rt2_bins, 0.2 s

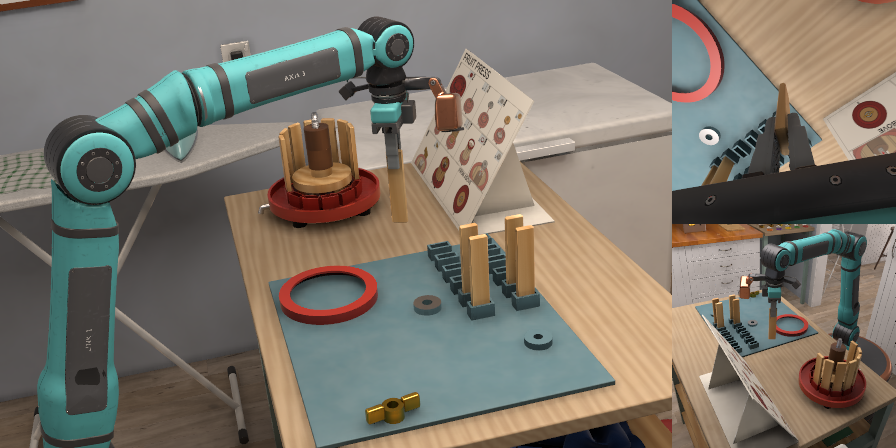R 696 266 198, 0 -1 -100, 37 93 0, 10. Base. Camera 486 -1265 820, 5 90 -43, 99 -11 -11

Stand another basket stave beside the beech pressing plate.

0 100 160 129 127 127 106 255 128 128 128
